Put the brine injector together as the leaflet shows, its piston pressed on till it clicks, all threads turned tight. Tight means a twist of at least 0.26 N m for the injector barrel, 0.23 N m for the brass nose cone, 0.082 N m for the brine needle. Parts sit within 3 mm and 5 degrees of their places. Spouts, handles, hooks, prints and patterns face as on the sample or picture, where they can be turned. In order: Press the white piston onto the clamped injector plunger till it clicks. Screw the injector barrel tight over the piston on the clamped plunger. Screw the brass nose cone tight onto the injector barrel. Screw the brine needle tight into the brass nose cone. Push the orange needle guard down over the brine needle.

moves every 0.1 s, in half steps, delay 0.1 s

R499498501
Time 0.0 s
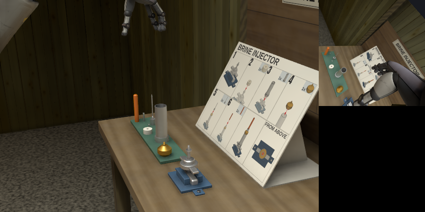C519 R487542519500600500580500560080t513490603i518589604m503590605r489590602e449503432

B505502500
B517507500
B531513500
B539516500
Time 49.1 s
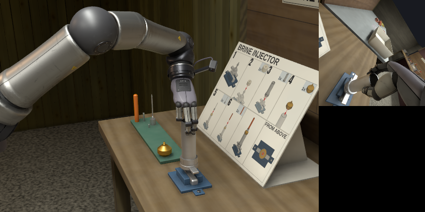C519 R514596488500600500509500400026t511519604i521558605m506560605r492536547e467532454

hold
hold
R497496500t507519495i498492498m499491497
R497492500t500499500i500499500m500499500e496492507
R497490500t500498500i500501500m500501500e493488510
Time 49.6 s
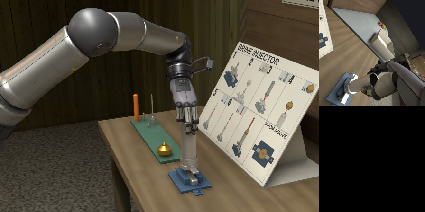C519 R514596488500600500510500401027t511519604i521558605m505560605r492536547e467531454

R497488500t501498500i500503500m500503500e490484510
R497476503500490500500t501498500i500504500m500504500
R496466504500478500500t501500500i500501500m500501500
R491452514500458500500t501491500i500509500m500509500r500499503
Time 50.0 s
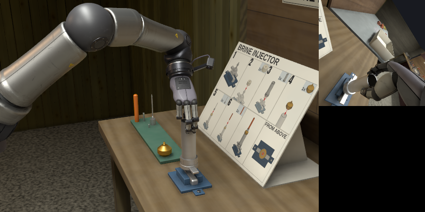C519 R514593488499600500515500401034t511516604i521562605m506563605r492536547e465528455

R484448532500442500500t501490500i499510500m500510500r500498505
R471458563500426500500i499510500m500508500r500498505e478476488
R458480589500414497500i499505500m500503500r500499505e483482497
R453506602500408497500t500499500r500500504e490490504
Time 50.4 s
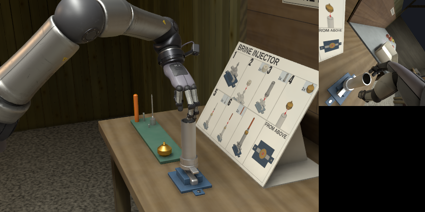C519 R511586495499600500547500412052t512507605i520571605m506572605r492534552e461524453

R452528603500406500500e497496508
R455550595500408500500e507508507
R461570584500408500500e517516503
R469590566501408501500e524528494
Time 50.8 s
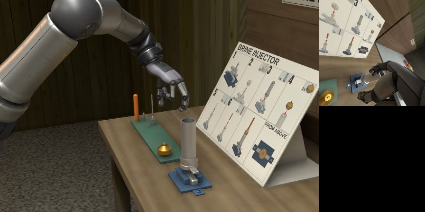C519 R503592512500600499588500452053t512506605i520572605m506572605r492534555e461525455

R476600550501408501500e529536484
R484596529501420501500
R490582515503434500500
R494560506503452500500
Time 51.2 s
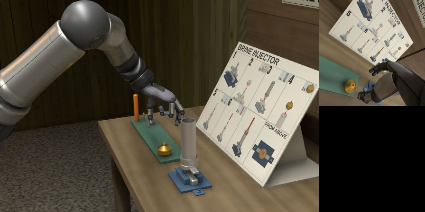C519 R499608520500600499600500503053t512506605i520572605m506572605r492534555e466531452

R497540503500468500500
R499522501500482500500
R499510501
hold
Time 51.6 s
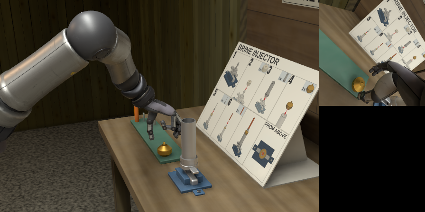C519 R499615521500600500598500522053t512506605i520572605m506572605r492534555e468533450

hold
hold
R499510501
R499524501
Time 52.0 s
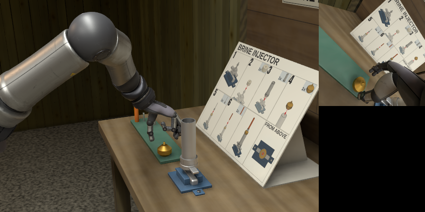C519 R499617521500600500597500522053t512506605i520572605m506572605r492534555e468533450

R499538501
R499546501500498500500t500504500i500496500m500496500
R499540501t500505500i500495500m500495500
R499530501m500495500
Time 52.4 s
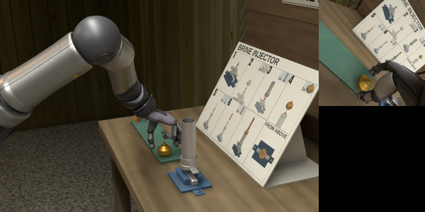C519 R499623521500600500597500523048t512509605i520569605m506569605r492534555e470536453

R499516501t500504500i500495500m500495500
Rt500504500i500495500m500495500
Rt500504500i500495500m500495500
Rt500504500i500495500m500495500
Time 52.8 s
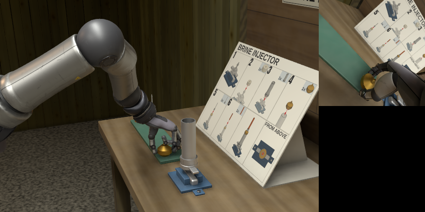C519 R499626521500600500597500523037t512513605i520564605m505563605r492534555e470537454

Rt500504500i500495500m500495500
Rt500499500i500495500m500501500
Rt500503500i500498500m500499500
R497498500t501510499i500497499m500497499r500500499
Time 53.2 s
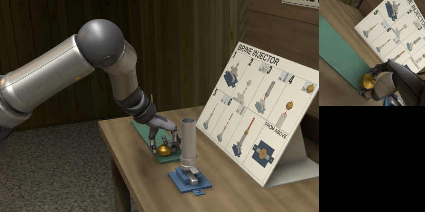C519 R499626521500600500597500523035t512513605i520560606m506562605r492534555e470537454

R497494500500494500500t501515497i499495498m500494498r500500497
R497486500500486500500t501511498i499496499m500496499e499500479
R499472501500474500500t501511498i499494499m500494499e494496464
R499460499500462500500t501511498i499493499r500500498
